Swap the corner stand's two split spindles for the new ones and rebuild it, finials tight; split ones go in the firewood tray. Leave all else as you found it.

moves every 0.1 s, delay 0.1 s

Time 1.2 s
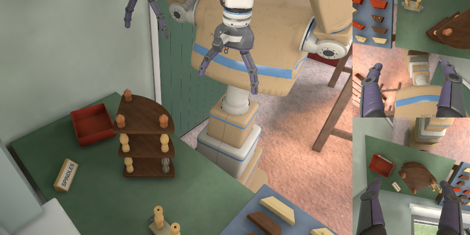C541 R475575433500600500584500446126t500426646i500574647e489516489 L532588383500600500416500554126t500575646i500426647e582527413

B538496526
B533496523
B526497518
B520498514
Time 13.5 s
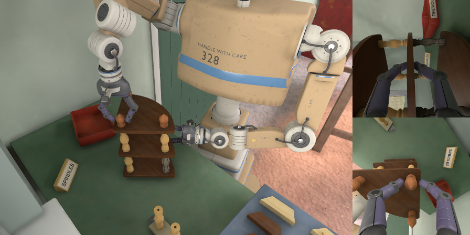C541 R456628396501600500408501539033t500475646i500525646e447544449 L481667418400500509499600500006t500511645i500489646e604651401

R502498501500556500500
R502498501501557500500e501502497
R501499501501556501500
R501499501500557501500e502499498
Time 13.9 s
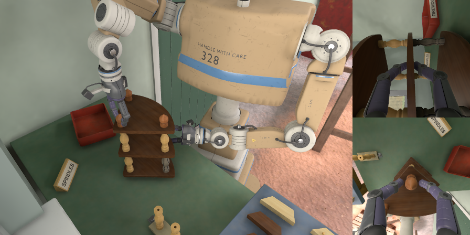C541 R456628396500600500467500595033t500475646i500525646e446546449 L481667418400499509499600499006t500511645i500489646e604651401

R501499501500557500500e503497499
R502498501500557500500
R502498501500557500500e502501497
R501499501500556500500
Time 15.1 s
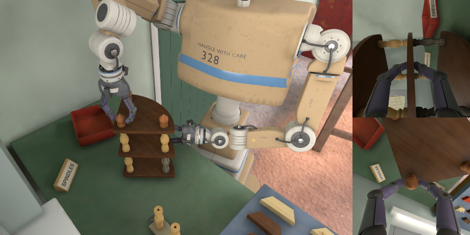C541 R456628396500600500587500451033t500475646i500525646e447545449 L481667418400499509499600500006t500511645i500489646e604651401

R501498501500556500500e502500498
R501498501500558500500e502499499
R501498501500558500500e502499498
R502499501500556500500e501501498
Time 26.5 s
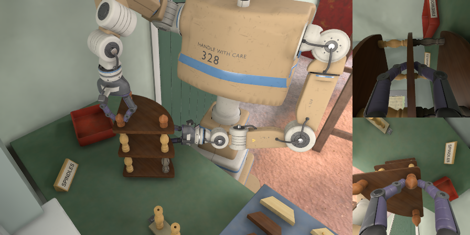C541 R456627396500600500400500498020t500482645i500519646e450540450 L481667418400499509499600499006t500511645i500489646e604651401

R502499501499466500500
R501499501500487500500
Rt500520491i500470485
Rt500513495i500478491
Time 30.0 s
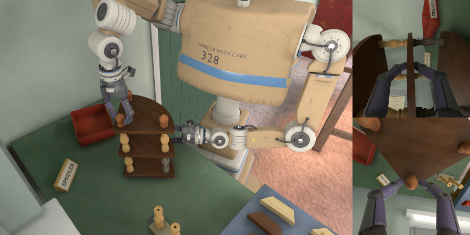C541 R457627396500600500567500426033t500475646i500525647e446545449 L481667418400500509499600499006t500511645i500489646e604650401

R501499501501557500500
R502498501500557500500e502499498
R501499501500557500500
R501498502500553500500e499504498
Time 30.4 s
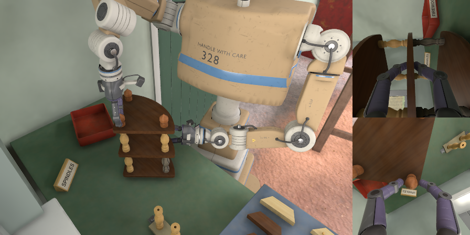C541 R457627396500600500490500401033t500475646i500525647e447545449 L481667418400500509499600499006t500511645i500489646e604650401

R501499501500534500500
R502499501500512500500
hold
hold
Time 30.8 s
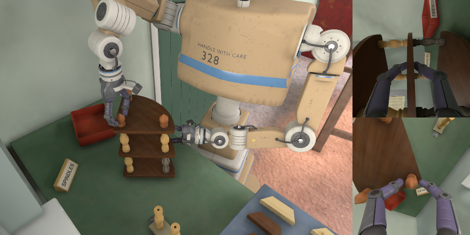C541 R457627396501600500460500408033t500475646i500525647e446546449 L481667418400500509499600499006t500511645i500489646e604651401

R501498500t500505500i500495500
hold
Rt500505500i500495500
R501498501500496500500t500505500i500495500
R501498501500477500500t500504499i500494498
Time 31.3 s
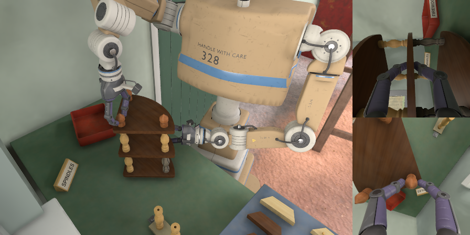C541 R457627396501600500461501408025t500479646i500521647e446546449 L481667418400500509499600499006t500511645i500489646e604651401

R502499501500456500500t500512495i500481492
R502499501499446500500t500520491i500469485
R501498500499445500500t500523489i500467483e508490501
R501498501500443500500i500467483
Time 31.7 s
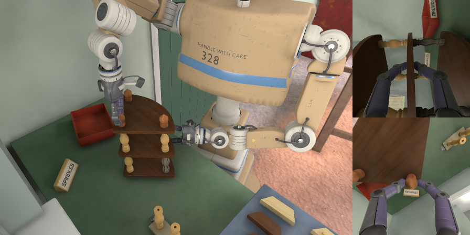C541 R457627396501600500523500403021t500481645i500519646e448543449 L481667418400499509499600499006t500511645i500489646e604651401

R502498501500443501500e505496499
R502498501499443500500
R501499501500444500500e500502498
R501499501500443500500
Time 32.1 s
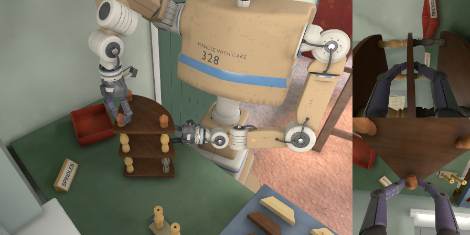C541 R457627396500600500588500453021t500481645i500519646e449542450 L481667418400499509499600499006t500511645i500489646e604651401

R501499501500444500500e501501498
R501498501500444500500e499503498
R501498501499442500500
R501498501499444500500e500501499
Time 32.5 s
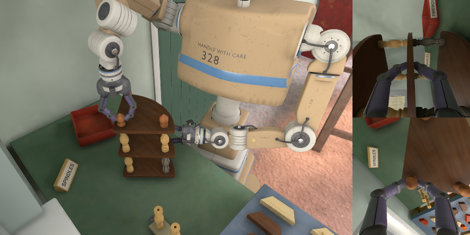C541 R457627396500600500590500543021t500481645i500519646e449541450 L481667418400499509499600499006t500511645i500489646e604651401

R502498501500444500500
R501499500500443500500e501502497
R501498500499442500500e499503498
R501499501499443500500
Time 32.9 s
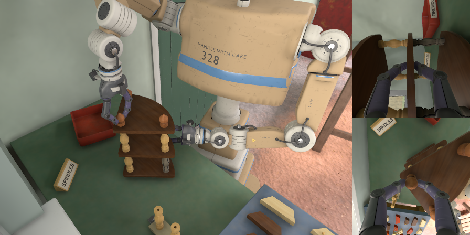C541 R457627396500600500539500592021t500481645i500519646e449542450 L481667418400500509499600499006t500511645i500489646e604651401

R501499501500443501500e502500498
R502498501500443501500
R502499501500443500500e500502498
R501498501499444500500
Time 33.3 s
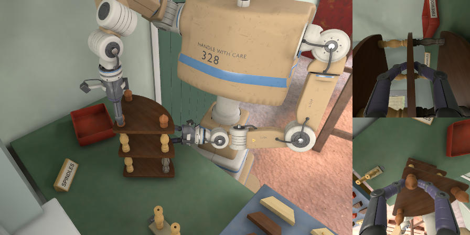C541 R457627396500600500457500590021t500481645i500519646e449541450 L481667418400499509499600499006t500511645i500489646e604650401

R501499501500443500500e499503498
R501498501500442500500
R501499500500444500500e501502498
R501498500500443500500
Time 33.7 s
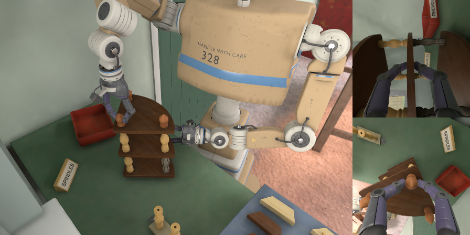C541 R456627396500600500404500529021t500481645i500519646e449541450 L481667418400499509499600499006t500511645i500489646e604651401

R501498501500447500500
R502497501499466500500
R502496501
R501497501500498500500
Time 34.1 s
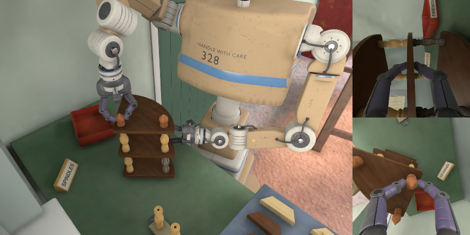C541 R457627396500600500405500468021t500481645i500519646e451539450 L481667418400500509499600499006t500511645i500489646e604651401

hold
hold
hold
R501492501
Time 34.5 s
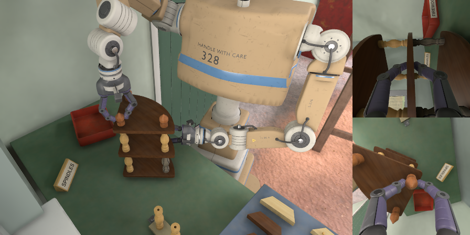C541 R457626396500600500405500468021t500481645i500519646e451539450 L481667418400500509499600499006t500511645i500489646e604651401

R501486501
R501483501500502500500
R498484502500506500500
R493493505500514500500
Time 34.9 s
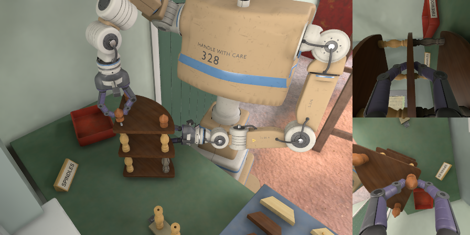C541 R456621396500600500404500472021t500481645i500519646e452537452 L481667418400499509499600499006t500511645i500489646e604651401

R486505509500524500500
R478516513501536500500
R473522516501545500500
R471524517500550501500
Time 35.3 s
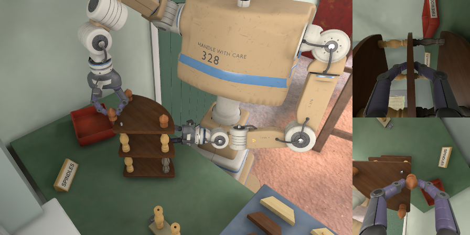C541 R447626401501600500402501520021t500481645i500519646e444542455 L481667418400500509499600500006t500511645i500489646e604651401

R470525517500552501500
R471526517500553501500
R473527516500552500500
R474528515500551500500
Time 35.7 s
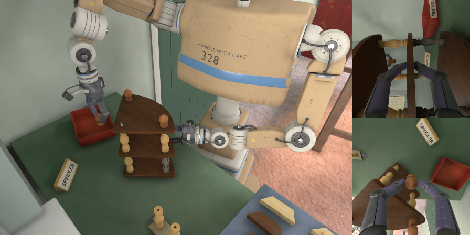C541 R434638408501600500444501583021t500481645i500519646e433552460 L481667418400500509500600499006t500511645i500489646e604651401

R474530515501552501500
R476531514501552501500e487524506
R478532513500552501500e489522506
R478533513500552501500e489525507
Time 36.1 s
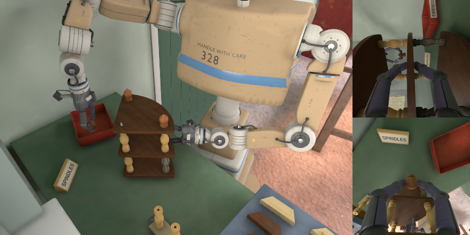C541 R423652413501600500518500598021t500481645i500519646e427563464 L481667418400500509500600499006t500511645i500489646e604651401

R479533512500551501500
R479533512500551501500
R479534512500552501500
R479534512500552501500 Lt500479489i500533480
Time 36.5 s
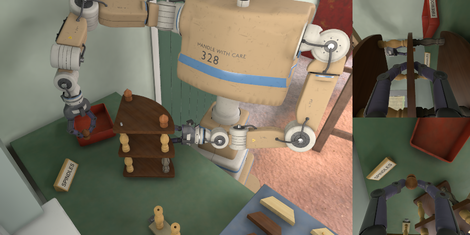C541 R413668418501600500581499558021t500481645i500519646e423575466 L481667418400500509500600499006t500511645i500489646e604651401

R480533512500550501500
R484533510500541501500
R488534508499531501500
R494530504499517501500
